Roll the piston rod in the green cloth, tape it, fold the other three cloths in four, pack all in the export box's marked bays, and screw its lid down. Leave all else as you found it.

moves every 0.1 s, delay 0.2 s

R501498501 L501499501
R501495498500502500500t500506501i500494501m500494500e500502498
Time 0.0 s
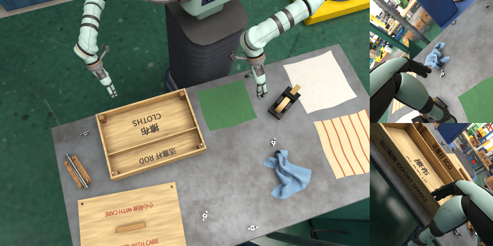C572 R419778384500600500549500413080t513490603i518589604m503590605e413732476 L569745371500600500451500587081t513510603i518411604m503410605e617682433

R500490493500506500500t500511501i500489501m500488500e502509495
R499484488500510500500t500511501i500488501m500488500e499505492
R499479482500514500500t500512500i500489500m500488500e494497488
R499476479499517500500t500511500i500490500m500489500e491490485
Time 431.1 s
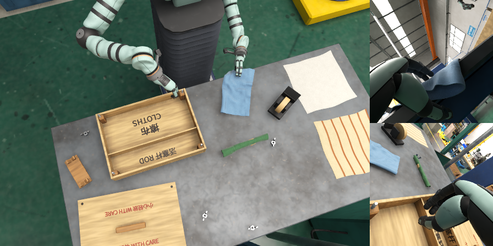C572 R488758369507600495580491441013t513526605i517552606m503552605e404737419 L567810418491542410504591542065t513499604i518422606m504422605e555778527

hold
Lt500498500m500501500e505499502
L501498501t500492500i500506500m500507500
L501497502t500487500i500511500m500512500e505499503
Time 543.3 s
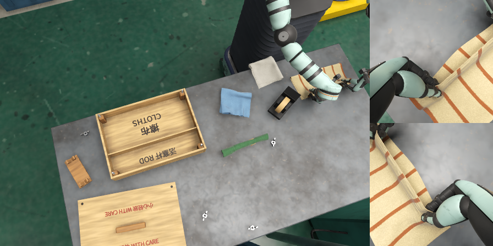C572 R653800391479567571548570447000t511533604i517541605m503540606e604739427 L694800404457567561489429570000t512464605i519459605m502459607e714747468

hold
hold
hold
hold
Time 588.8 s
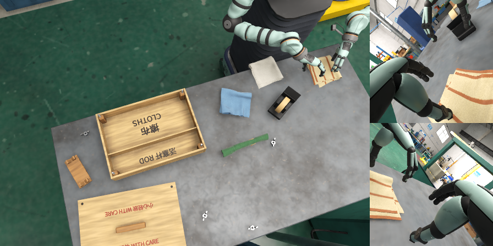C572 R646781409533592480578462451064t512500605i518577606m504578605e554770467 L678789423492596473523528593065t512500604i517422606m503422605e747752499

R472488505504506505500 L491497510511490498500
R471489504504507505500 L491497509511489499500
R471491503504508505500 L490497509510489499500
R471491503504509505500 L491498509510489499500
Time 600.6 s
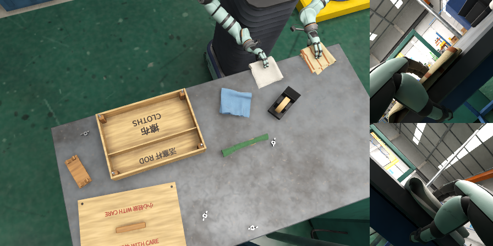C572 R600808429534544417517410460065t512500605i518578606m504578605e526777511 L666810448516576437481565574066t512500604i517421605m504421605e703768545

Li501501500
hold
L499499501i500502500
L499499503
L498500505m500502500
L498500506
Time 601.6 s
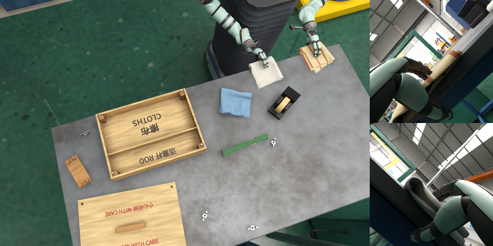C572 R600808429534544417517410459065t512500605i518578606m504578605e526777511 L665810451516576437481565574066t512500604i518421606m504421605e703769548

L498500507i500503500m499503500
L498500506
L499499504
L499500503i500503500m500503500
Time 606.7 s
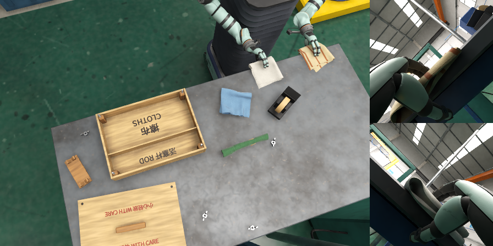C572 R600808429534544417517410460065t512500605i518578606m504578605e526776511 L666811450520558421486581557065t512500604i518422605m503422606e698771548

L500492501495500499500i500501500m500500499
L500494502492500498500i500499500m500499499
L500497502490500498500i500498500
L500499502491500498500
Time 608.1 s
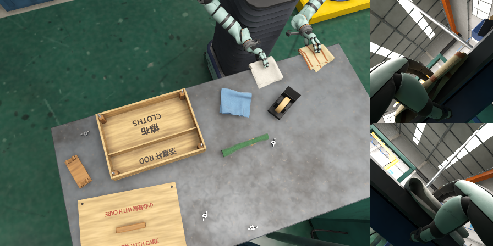C572 R600807429534544417517410459059t513502605i518574606m504574605e526776511 L666808451522543412489590541058t512496604i518425606m503426605e696772547

R500496501m500495500 L499497501i500504500m500505500
R499496501t500503500i500496500m500495500 L499496501t500496500i500504500m500505500
R499497502i500496500m500495500 L499496502t500496500i500504500m500505500
R499497502i500496500m500495500 L500497502t500496500i500504500m500505500
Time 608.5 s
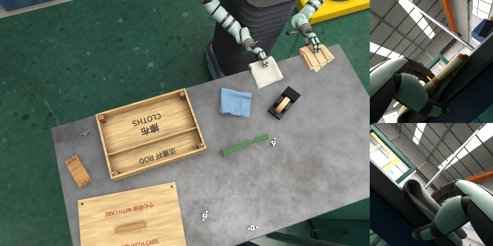C572 R600806430534544417517410459052t513505605i518571606m504568606e525776512 L666807451522543412490590541048t512492604i518430606m503431605e696772547

Rt500503500i500495500m500494500 L500497501t500496500i500505500m500505500
R500497501i500495500m500495500 L499497501t500496500i500505500m500505500
R500497502t500503500i500495500m500494500 L499497502t500496500i500505500m500505500
R499497502t500503500i500494500m500494500 L500496502t500496500i500506500m500505500
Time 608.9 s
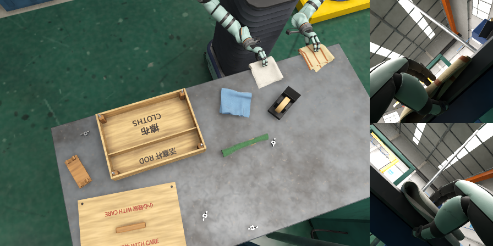C572 R599806430534544417517410459044t513507605i518566606m504562606e525776513 L666806452522543412490590541039t512487604i518435606m504437605e697772548

R499497501t500504500i500494500m500494500 L500496501t500496500i500506500m500505500
R500497501t500504500i500494500m500494500 L499497501t500496500i500506500m500505500
R500497501t500505500i500494500m500494500 L499497501t500496500i500506500m500505500
R499497502t500506500i500494500m500494500 L500497502501500500500t500495500i500506500m500505500
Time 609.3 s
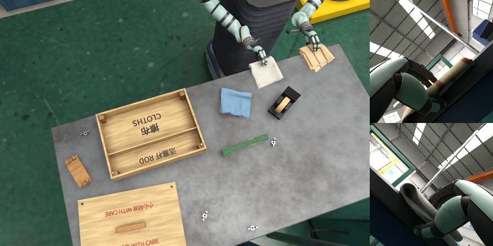C572 R599805431534544417517410459033t513511605i518559606m504555606e524776513 L666805452522543412489590541028t512483605i518441606m504443605e697772549

R499497502t500506500i500493500m500494500 L500497502t500495500i500506500m500505500
R500497501t500507500i500493500m500494500 L500496501t500495500i500506500m500505500
R500497501t500507499i500493499m500494499 L500496501t500495500i500507500m500505500
R499497501t500507499i500493499m500494499 L499497501t500495500i500507500m500505500
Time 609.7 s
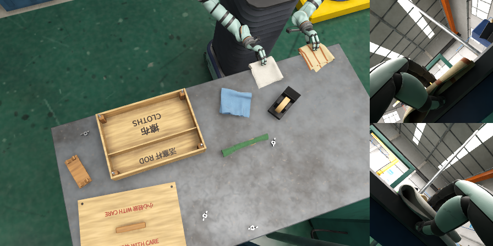C572 R599804432534544417517410459020t513517605i518552606m504548606e524776514 L665805453522544413489590542017t513478605i518448606m504449605e698771549

R499497502t500507500i500494500m500494500 L499497501t500495500i500507500m500505500
Ri500495500 Lt500495500i500507499m500505500
Rt500505500i500495499m500495500 Lt500495500i500507498m500505500
Rt500506500i500494498 Lt500494500m500505500
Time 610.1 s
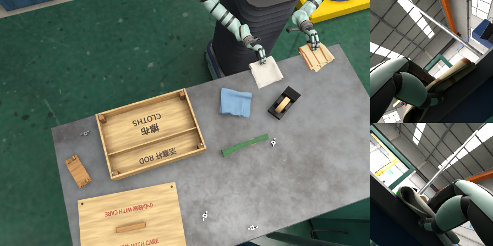C572 R599803432534544417517410459005t513525605i518545606m504541606e523775514 L665804453522544413489590542005t513473605i518456606m504455605e698771550

Rt500507500 Lt500493499m500506499
Rt500508499 Lt500495499i499502499m500502499
Rt501511497i499496498m500495497 Lt501488496i499508497m500505497
Rt502518494i498490496m500493496 Lt502481493i498512495m501507496
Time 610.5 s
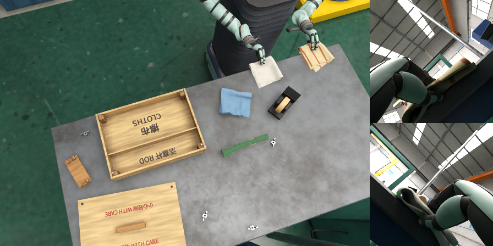C572 R599803432534544417517410460002t513526606i518541605m504541607e523775514 L665804453522543413489590542001t513471606i518458606m503458607e698771550

Rt502524491i498486494m501490495 Lt502477491i498516493m501509495
hold
Rm502491495
hold
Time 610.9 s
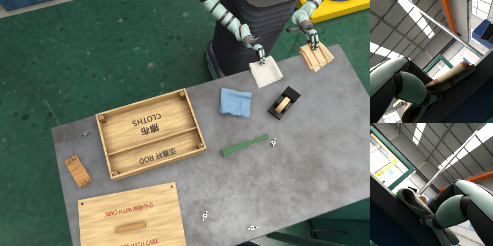C572 R599803432534544417517410460001t511527605i517541605m502540607e523775514 L665804453522543413489590542000t512471605i518458605m504458606e698771550

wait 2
R500494498503501501500 L500493500503500501500
R500488497506501502500 L500487499506500502500
R501481497509500503500 L501481497509500502500
R502475496510500504500e511499525 L502476496511500502500
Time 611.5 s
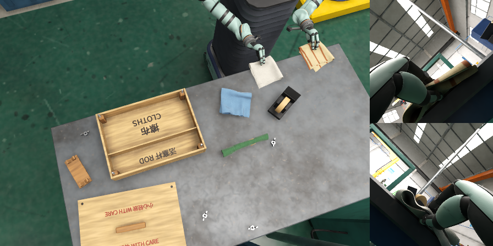C572 R599801431533548419518412455001t511527605i517541605m502540607e523775516 L665801453522548415488588546000t513471605i518458605m504458606e699770551

R503473494510500504500e522501528 L502473494510500502500
R502473492509500504500e523502520 L502473492509500502500
R502473490507500503500 L503475491509500502500
R503474490507500503500 L502475491508500502500e510494490
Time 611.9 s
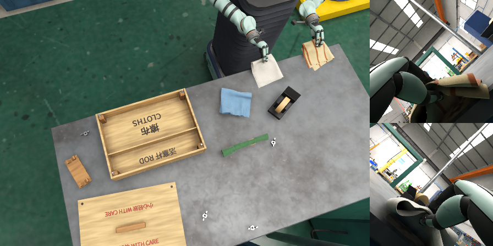C572 R600791429530562427523421443001t511527605i517541605m502540606e530775526 L666791451520561423485579559000t513471605i518458605m504458606e704767551

R503476490507500503500 L502475490507500502500
R503477491506500503500 L502475490506500502500
R503476491504500502500 L503475491504500501500
R503476492503499501500 L503476491503500501500
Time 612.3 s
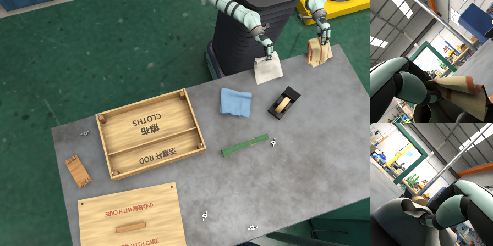C572 R601781425527570433526428435001t511527605i517541605m502540606e527777516 L668781447518570431483571568000t513471605i518458605m504458606e708765547

R503476492503500501500 L502476492503500501500
R503477492503500501500 L502476492502500500500e505495485
R502482494502500501500 L502482493502500500500
R501488497501500501500 L501489496
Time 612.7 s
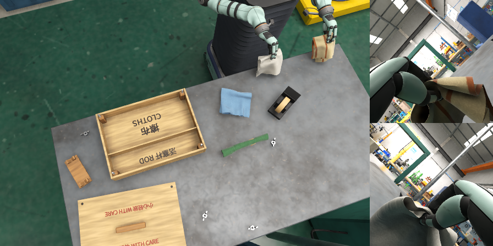C572 R603771421526573437528432432001t511527605i517541605m502540606e528777506 L669771443517573434482568571000t513471605i518458605m504458606e710763541

R500494499501500500500 L500493499
hold
hold
R499498501
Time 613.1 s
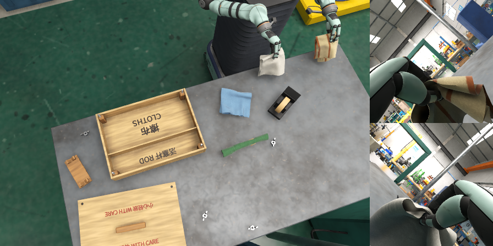C572 R603768420525574438528433431001t511527605i517541605m502540606e529777504 L669768442517574435482567572000t513471605i518458605m504458606e710763539

hold
hold
hold
hold
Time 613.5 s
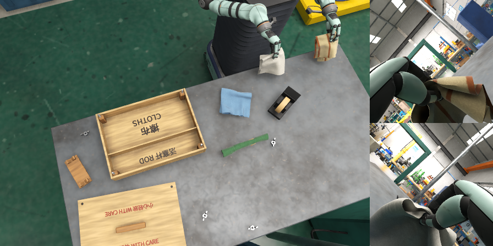C572 R603768420525574438528433431001t511527605i517541605m502540606e529777504 L669768442517574435482567572000t513471605i518458605m504458606e710763539

hold
hold
hold
hold
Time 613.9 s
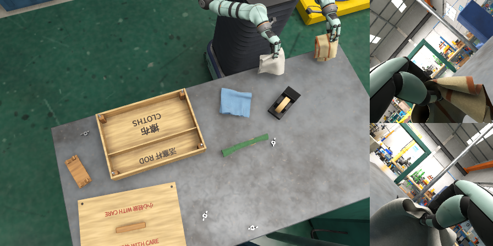C572 R603768420525574438528433431001t511527605i517541605m502540606e529777504 L669768442517574435482567572000t513471605i518458605m504458606e710763539

hold
hold
hold
hold
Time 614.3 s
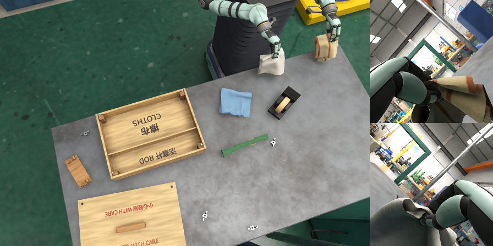C572 R603768420525574438528433431001t511527605i517541605m502540606e529777504 L669768442517574435482567572000t513471605i518458605m504458606e710763539

hold
hold
R500496500501497501500 L501496500502503500500
R500492499503494502500 L502492500504506500500
R500488499505491504500 L503489500507509500500
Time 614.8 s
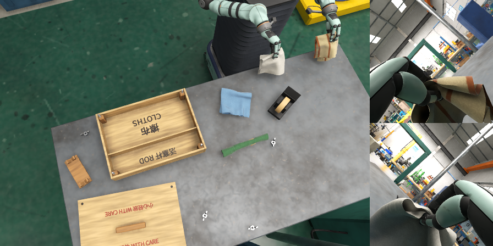C572 R603768420525575439529433431001t511527605i517541605m502540606e528777503 L669768442516574435482567572000t513471605i518458605m504458606e711762539

R499486498507488505500 L504486499508512500500
R500485498508486505500 L504485499509514500500
R500485498507486505500 L504485500509514500500
R500485499507486505500 L504485500509513500500
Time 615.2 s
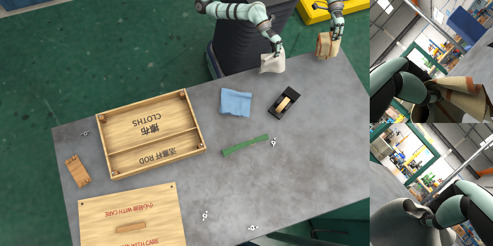C572 R603764419529581449543441431001t512527605i517541605m502540606e521772489 L671764442507581442494559581000t513471605i518459605m504458606e722751536

R500486499507486505500 L503485500509513500500
R500487499507486505500t503524491 L503486500508514499500
R500488499506486506500 L503488500508514499500
R500490500505486506500 L502490500508514498500
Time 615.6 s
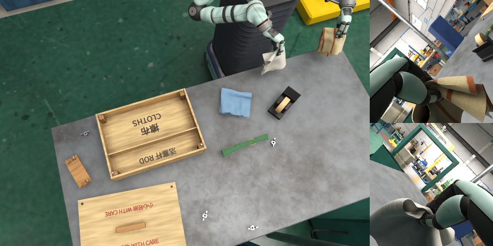C572 R603758419531588464562453437001t512527606i517541605m502540606e513762473 L672758442496588453512547587000t513471605i518459605m504458606e732733533

R499491500504486506500 L501491500507515497500
R499491500503486506500 L501491500506515497500
R500492500503485506500 L501492501506514496500
R500493500502485506500 L501493501506514496500e503467491
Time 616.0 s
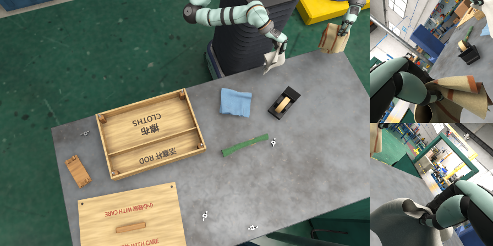C572 R603755418529593477578463449001t512527606i517541605m502540606e508750461 L673755441490593465533537587000t513471605i518459605m504458606e736717530

R499493500502486506500 L500493500505515496500e500469488
R499494500502486507500 L500493500505515496500
R500494501502485507500 L500493500506514496500
R500493501502485507500 L500493501506514495500
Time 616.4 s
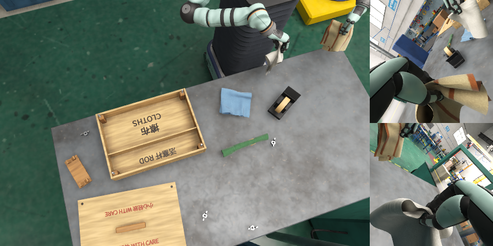C572 R603752418523596486590473467000t512527606i517541605m502540606e507740454 L673753441490596474553527580000t513471605i518459605m504458606e737704526

R499493500502486507500 L500494501505515495500
R499493500502486506500 L500494501505515496500
R500494500502485506500 L499494501506515496500
R500494501502485507500 L499494501506515495500
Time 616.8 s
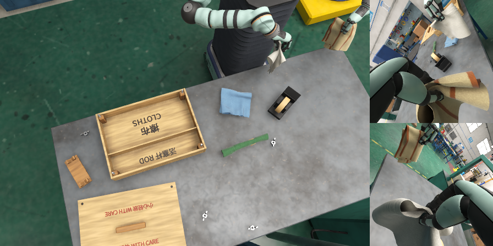C572 R603750418515599493598484487000t512527606i517541605m502540606e509732447 L674750441492598485571517568000t513471605i518459605m504458606e736699521

R500493501502486507500 L499494500505514495500
R500494500502486506500 L500493500505514496500
R500494500502486506500 L500493501505514496500
R500495501501490505500 L499495502504511497500
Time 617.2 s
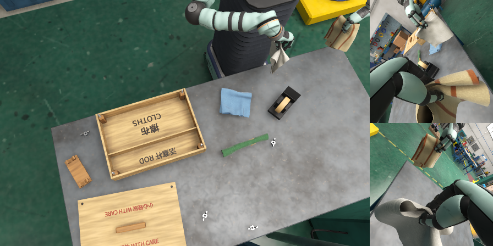C572 R603748418506600498599494509000t512527606i517541605m502540606e514726442 L674748441496600494585506552000t513471605i518459605m504458606e734699515

R500496501500494503500 L499497501503506498500
R499497502500497502500 L499498501501503499500
R499498502
hold
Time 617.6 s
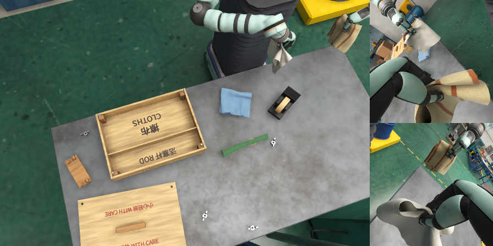C572 R603747418500600500597500523000t512527606i517541605m502540606e517724439 L674747441500600500592500540000t513471605i518459605m504458606e732699511

R500499501
hold
hold
hold
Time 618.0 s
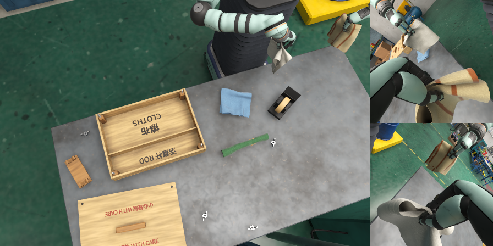C572 R602747418500600500597500523000t512527606i517541605m502540606e517723439 L674747442500600500592500539000t513471605i518459605m504458606e732699511

R500499502 L500499502
hold
hold
hold
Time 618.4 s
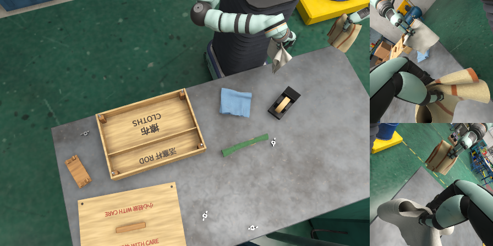C572 R602747418500600500597500523000t512527606i517541605m502540606e517724439 L674747442500600500592500539000t513471605i518459605m504458606e733699512

hold
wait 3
B500497500
B501492500
B501486500
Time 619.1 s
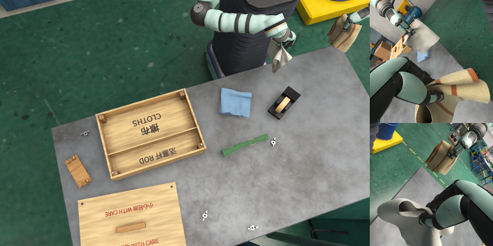C572 R603747418500600500597500523000t512527606i517541605m502540606e517724439 L674747442500600500592500539000t513471605i518459605m504458606e732699511

B502481500
B503475500
B503469499
B503464499
